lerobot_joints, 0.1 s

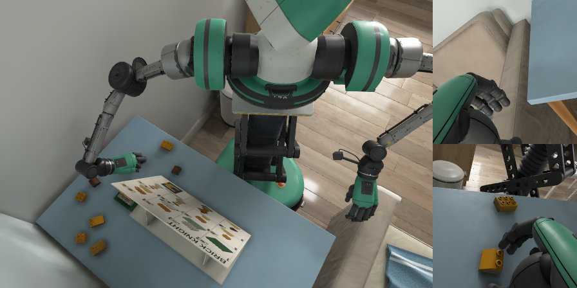R joints -10 66 -1 70 94 -104 -131, 199 -534 744, -25 -3 -97, -40 91 8, 50, tips 15 13 124, 24 79 126, 6 78 125, -10 40 66, -21 39 59. L joints 47 92 -89 139 -6 -42 91, 353 268 814, 16 -3 -99, -98 9 -17, 46, tips 15 -17 124, 21 -77 125, 4 -78 125, -12 -78 122, -27 -80 109. Torso joints 265. Base. Camera 630 -123 1782, -46 -7 -89, -7 100 -4
{"right_j1.pos": -10.4, "right_j2.pos": 66.1, "right_j3.pos": -0.7, "right_j4.pos": 69.5, "right_j5.pos": 93.8, "right_j6.pos": -104.3, "right_j7.pos": -131.5, "right_grip.pos": 52, "right_thumb_x.pos": 15.2, "right_thumb_y.pos": 13.3, "right_thumb_z.pos": 124.2, "right_index_x.pos": 23.6, "right_index_y.pos": 78.5, "right_index_z.pos": 125.7, "right_middle_x.pos": 6.3, "right_middle_y.pos": 78.4, "right_middle_z.pos": 125.1, "right_ring_x.pos": -9.9, "right_ring_y.pos": 40.4, "right_ring_z.pos": 66.1, "right_little_x.pos": -21.4, "right_little_y.pos": 39.4, "right_little_z.pos": 59.2, "left_j1.pos": 46.9, "left_j2.pos": 92.4, "left_j3.pos": -88.5, "left_j4.pos": 138.5, "left_j5.pos": -5.9, "left_j6.pos": -41.9, "left_j7.pos": 91.2, "left_grip.pos": 47, "left_thumb_x.pos": 14.9, "left_thumb_y.pos": -16.8, "left_thumb_z.pos": 124.2, "left_index_x.pos": 20.9, "left_index_y.pos": -77.2, "left_index_z.pos": 125.4, "left_middle_x.pos": 4.1, "left_middle_y.pos": -77.5, "left_middle_z.pos": 124.9, "left_ring_x.pos": -12.4, "left_ring_y.pos": -78.2, "left_ring_z.pos": 121.7, "left_little_x.pos": -27.5, "left_little_y.pos": -79.7, "left_little_z.pos": 109.3, "t1.pos": 265.2, "forward.pos": 0.0, "left.pos": 0.0, "turn_left.pos": 0.0}

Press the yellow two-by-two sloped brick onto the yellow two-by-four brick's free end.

{"right_j1.pos": -20.1, "right_j2.pos": 71.5, "right_j3.pos": 5.5, "right_j4.pos": 74.9, "right_j5.pos": 103.3, "right_j6.pos": -101.1, "right_j7.pos": -125.9, "right_grip.pos": 47, "right_thumb_x.pos": 15.2, "right_thumb_y.pos": 19.4, "right_thumb_z.pos": 123.7, "right_index_x.pos": 23.6, "right_index_y.pos": 75.0, "right_index_z.pos": 125.1, "right_middle_x.pos": 6.3, "right_middle_y.pos": 75.9, "right_middle_z.pos": 124.6, "right_ring_x.pos": -9.9, "right_ring_y.pos": 40.4, "right_ring_z.pos": 66.0, "right_little_x.pos": -21.2, "right_little_y.pos": 39.4, "right_little_z.pos": 59.3, "left_j1.pos": 46.9, "left_j2.pos": 92.6, "left_j3.pos": -88.5, "left_j4.pos": 138.6, "left_j5.pos": -5.8, "left_j6.pos": -41.8, "left_j7.pos": 91.2, "left_grip.pos": 48, "left_thumb_x.pos": 14.8, "left_thumb_y.pos": -16.5, "left_thumb_z.pos": 124.3, "left_index_x.pos": 20.9, "left_index_y.pos": -77.7, "left_index_z.pos": 125.1, "left_middle_x.pos": 4.1, "left_middle_y.pos": -78.1, "left_middle_z.pos": 125.2, "left_ring_x.pos": -12.4, "left_ring_y.pos": -78.3, "left_ring_z.pos": 121.6, "left_little_x.pos": -27.4, "left_little_y.pos": -79.7, "left_little_z.pos": 109.3, "t1.pos": 264.6, "forward.pos": 0.1, "left.pos": 0.1, "turn_left.pos": 0.0}
